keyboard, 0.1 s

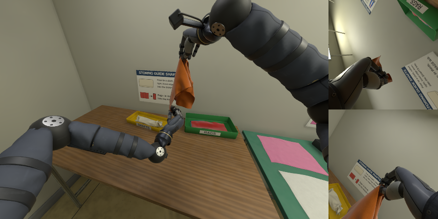R 76 24 481, -14 79 60, -12 -62 78, 0, tips 17 45 122, 21 58 126, 4 54 124, -13 52 122, -27 53 110. L 39 273 487, -19 -27 94, -97 21 -13, 0, tips 14 -40 125, 21 -50 126, 4 -50 125, -13 -47 122, -28 -49 110. Base. Head -3 28. Camera 1395, 0 47 88, 100 0 0

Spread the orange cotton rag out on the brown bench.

-
